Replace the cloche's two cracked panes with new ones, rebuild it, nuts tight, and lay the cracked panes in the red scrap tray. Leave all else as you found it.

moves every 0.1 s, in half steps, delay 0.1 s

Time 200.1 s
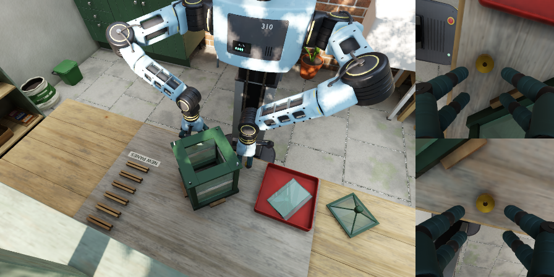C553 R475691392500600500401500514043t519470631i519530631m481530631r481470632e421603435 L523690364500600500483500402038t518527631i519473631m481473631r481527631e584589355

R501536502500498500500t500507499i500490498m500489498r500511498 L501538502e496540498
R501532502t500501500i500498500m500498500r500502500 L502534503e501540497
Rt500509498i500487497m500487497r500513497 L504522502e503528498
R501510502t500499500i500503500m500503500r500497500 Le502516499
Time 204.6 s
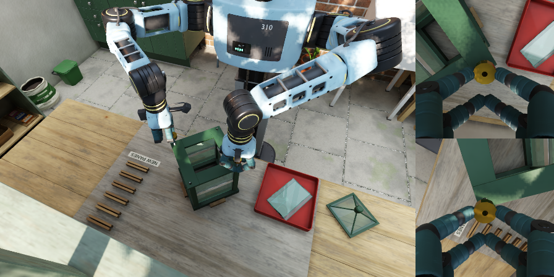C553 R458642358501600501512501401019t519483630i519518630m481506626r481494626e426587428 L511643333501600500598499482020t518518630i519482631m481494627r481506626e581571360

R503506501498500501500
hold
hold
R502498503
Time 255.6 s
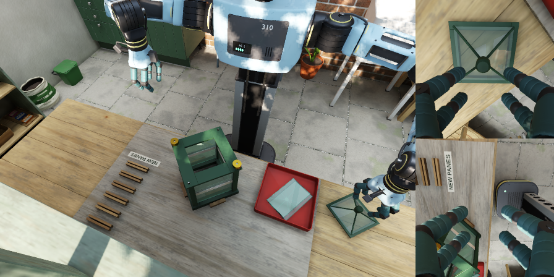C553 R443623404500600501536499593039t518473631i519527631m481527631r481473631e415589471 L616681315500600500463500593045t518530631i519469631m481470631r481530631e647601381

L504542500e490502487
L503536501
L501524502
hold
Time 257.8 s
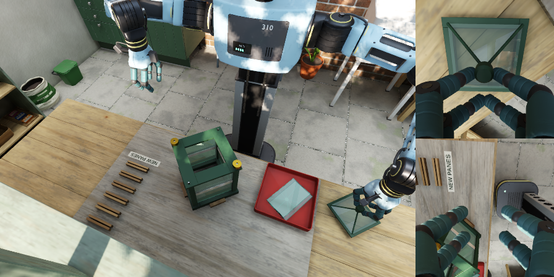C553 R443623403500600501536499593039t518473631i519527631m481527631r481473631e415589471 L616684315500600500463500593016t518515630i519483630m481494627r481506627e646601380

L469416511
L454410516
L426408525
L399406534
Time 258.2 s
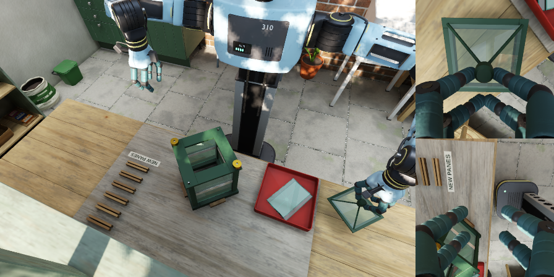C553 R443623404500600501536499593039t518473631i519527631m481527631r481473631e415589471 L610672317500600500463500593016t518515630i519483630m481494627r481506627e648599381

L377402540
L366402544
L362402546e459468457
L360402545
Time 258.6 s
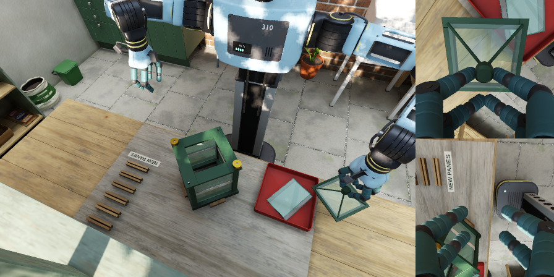C553 R443623403500600501536499593039t518473631i519527631m481527631r481473631e415589471 L591657322500600500463501593016t518515630i519483630m481494627r481506627e644596377

L358402546501500502500
L359402548
L359402548
L359402548e409450447
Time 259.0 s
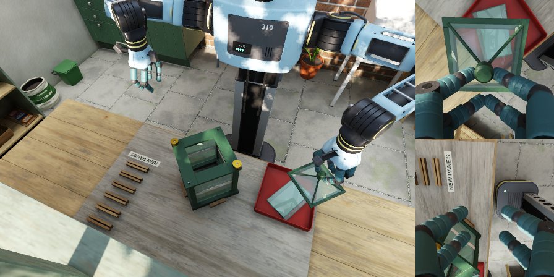C553 R443623403500600501536499593039t518473631i519527631m481527631r481473631e415589471 L569643328500600500463500593016t518515630i519483630m481494627r481506627e635590368

R501498502 L358404546e399446450
L358406546e389444456
L354414548e380448461
L351424550e371452469
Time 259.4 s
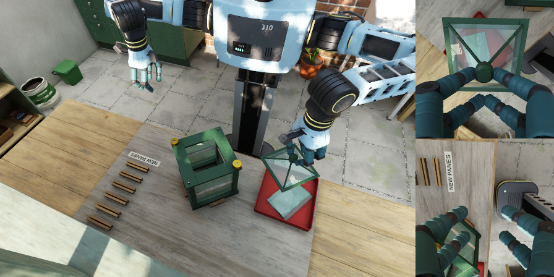C553 R443623403500600501536499593039t518473631i519527631m481527631r481473631e415589471 L547629334500600500463500593016t518515630i519483630m481494627r481506627e619582361

L345438552e361458477
L341454554e353464487
L337470554e347474497
L337484554e345482508
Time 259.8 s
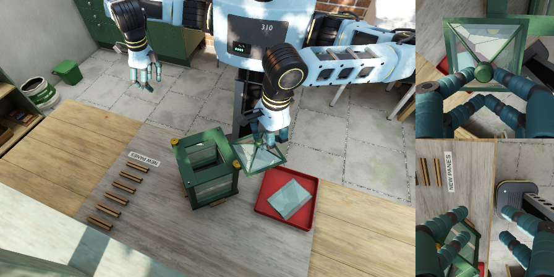C553 R443623403500600501536499593039t518473631i519527631m481527631r481473631e415589471 L523620341501600500463500593016t518515630i519483630m481494627r481506627e597576357

L343498553e351492518
L357508549
L386520539
L415532529
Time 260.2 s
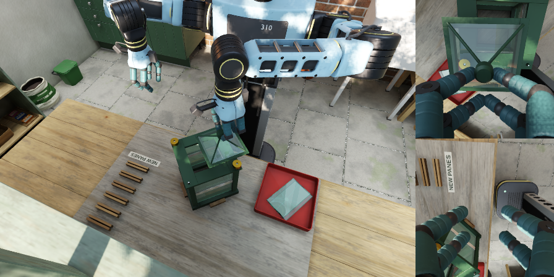C553 R442623404500600501536499593039t518473631i519527631m481527631r481473631e415589471 L500621348501600501463500593016t518515630i519483630m481494627r481506627e575575360

L446544518
L467552510
L482552506
L491546505
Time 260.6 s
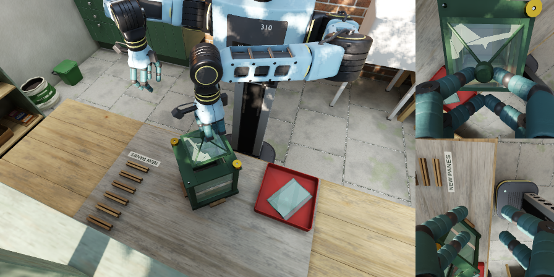C553 R443623403500600501536499593039t518473631i519527631m481527631r481473631e415589471 L492628350500600500463500593016t518515630i519483630m481494627r481506627e568578361

L498532504
hold
hold
Lt500487495i500524489
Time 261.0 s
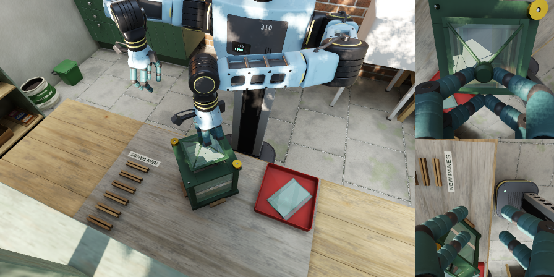C553 R443623404500600501536499593039t518473631i519527631m481527631r481473631e415589471 L492632350500600500463500593016t518515630i519483630m481494627r481506627e568580361

hold
hold
hold
hold
L505498501
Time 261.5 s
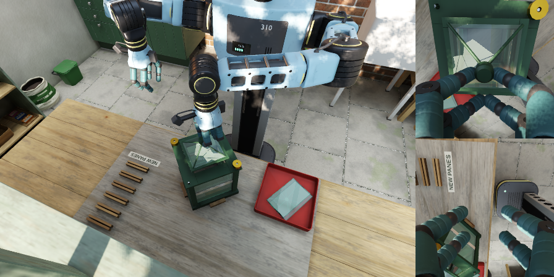C553 R443623403500600501536499593039t518473631i519527631m481527631r481473631e415589471 L492632350500600500463500593016t518515630i519484630m481494627r481506627e568580361

hold
hold
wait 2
L505504501498500501500
L505512501498502501500
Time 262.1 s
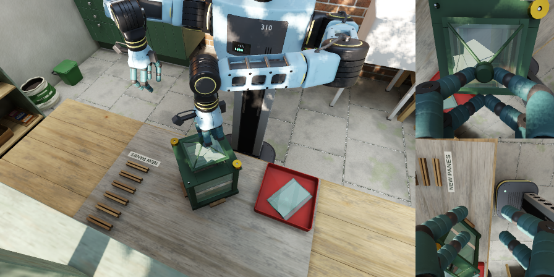C553 R443623403500600501536499593039t518473631i519527631m481527631r481473631e415589471 L492632350500600500463500593016t518515630i519484630m481494627r481506627e568580361

L508518502
L507520500498504501500
L505518501
L504516502
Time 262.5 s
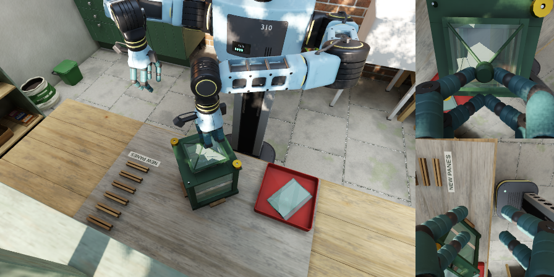C553 R443623403500600501536499593039t518473631i519527631m481527631r481473631e415589471 L492635350500600499464501593016t518515630i519484630m481494627r481506627e569581360

L504514502
L504514502
L503514501
L503512501
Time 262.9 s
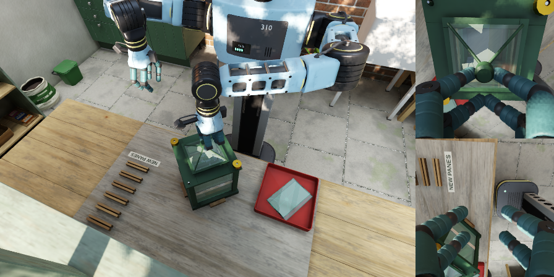C553 R443623404500600501536499593039t518473631i519527631m481527631r481473631e415589471 L492638350500600499465501594016t518515630i519484630m481494627r481506627e569583360

L503508501
hold
hold
hold
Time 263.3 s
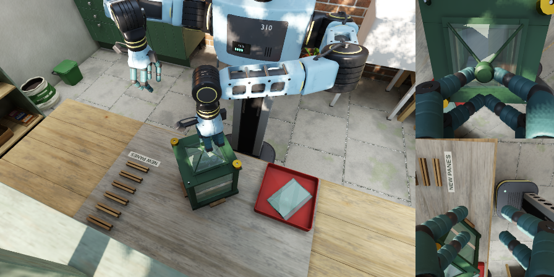C553 R443623404500600501536499593039t518473631i519527631m481527631r481473631e415589471 L492639350500600499465501594016t518515630i519484630m481494627r481506627e569583359

Rt500488500i500512500m500513500r500487500 L504500502t500493497i500512495m500506497r500494497
Rt500476500i500524500m500525500r500476500 Lt500499500i500499500m500501500r500501500
Rt500466500i500535500m500535500r500465500 Lt500502500i500498500m500498500r500502500
Rt500472500i500530500m500530500r500470500 Lt500504500i500496500m500496500r500504500
Rt500482499i500520499m500520499 Lt500511500i500490500m500486502r500513502
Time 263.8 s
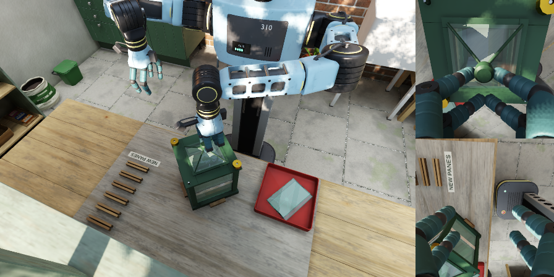C553 R443623404500600501536499593090t518446632i519552632m481552632r481448632e415589471 L492639350499600499465501594020t518517630i519481631m481493627r481508627e569583359

Lt500525500i500476499m500472503r500527503
Lt500533501i500468500m500461504r500539504
Lt500537500i500462500m500455502r500545502
Lt500528500i500471500m500464501r500537501
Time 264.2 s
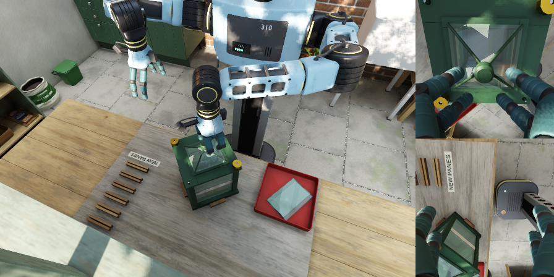C553 R443623403500600501536499593112t518434631i519566631m481566631r481434631e415589471 L492640350499600499465501594071t518544632i519458631m481465632r481535631e569583359

Lm500476499
Lr500511499
Lr500504499
hold
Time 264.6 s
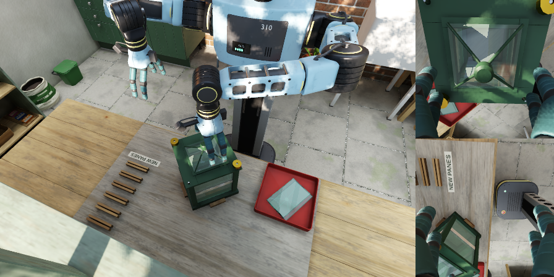C553 R443623404500600501536499593112t518434631i519566631m481566631r481434631e415589471 L492640350499600499465501594112t518566631i519434631m481434631r481565631e569583359

hold
L503488501
L503472501
L508448502500498500500
L517428502500494500500
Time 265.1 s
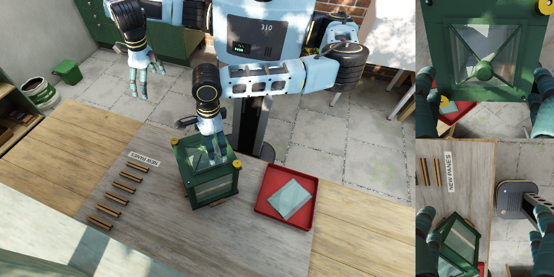C553 R443623403500600501536499593112t518434631i519566631m481566631r481434631e415589471 L493637350500600499465501594112t518566631i519434631m481434631r481566631e569582360

L539420503500488500500
L569426503500478500500
L604442504500466500500
L639464504500452500500e630472484
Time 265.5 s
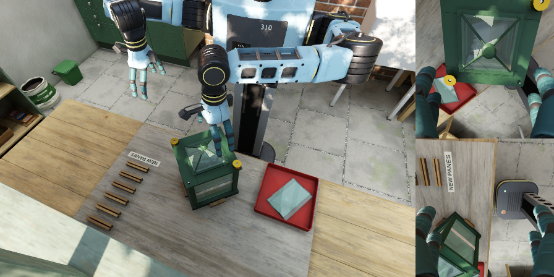C553 R442623404500600501536499593112t518434631i519566631m481566631r481434631e415589471 L500625350499600499456501590112t518566631i519434631m481434631r481566631e577577359

L664484503502444499500e653482489
L678494507502438499500
L683498508502436499500
L683500508502436499500
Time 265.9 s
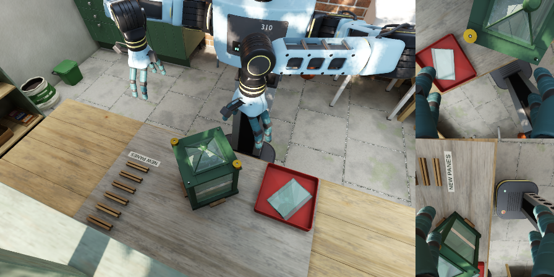C553 R443623403500600501536499593112t518434631i519566631m481566631r481434631e415589471 L525623351499600498432501573112t518566631i519434631m481434631r481566631e602574359

L675502509503438498500
L660502508503444498500
L634502507503454498500
L603502505503464498500
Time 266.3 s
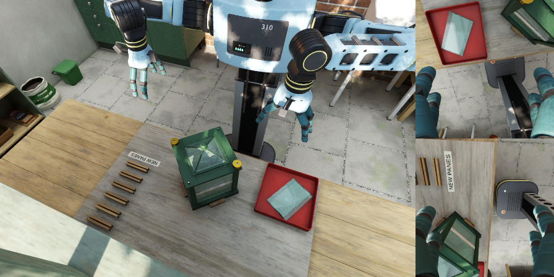C553 R443623404500600501536499593112t518434631i519566631m481566631r481434631e415589471 L550623352499600499413500549112t518566631i519434631m481434631r481566631e625578365

L568502504502476496500
L539500503501486497500
L518500503
hold
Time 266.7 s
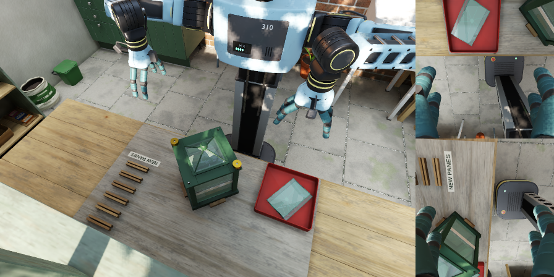C553 R443623403500600501536499593112t518434631i519566631m481566631r481434631e415589471 L558623353500600499408500540112t518566631i519434631m481434631r481566631e632581369

hold
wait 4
L499500503
hold
hold
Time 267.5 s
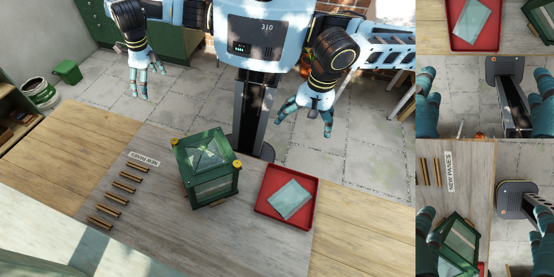C553 R443623403500600501536499593112t518434631i519566631m481566631r481434631e415589471 L558624353500600499408500540112t518566631i519434631m481434631r481566631e632581369

hold
hold
hold
hold
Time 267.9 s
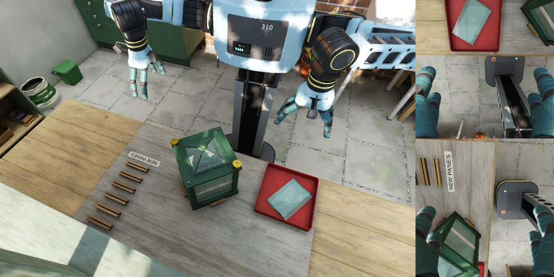C553 R443623403500600501536499593112t518434631i519566631m481566631r481434631e415589471 L558624353500600499408500540112t518566631i519434631m481434631r481566631e632581369

hold
hold
hold
hold
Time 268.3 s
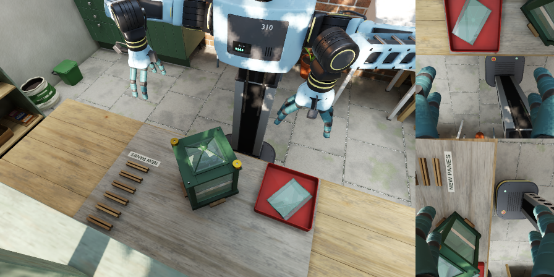C553 R443623403500600501536499593112t518434631i519566631m481566631r481434631e415589471 L558624353500600499408500540112t518566631i519434631m481434631r481566631e632581369

done
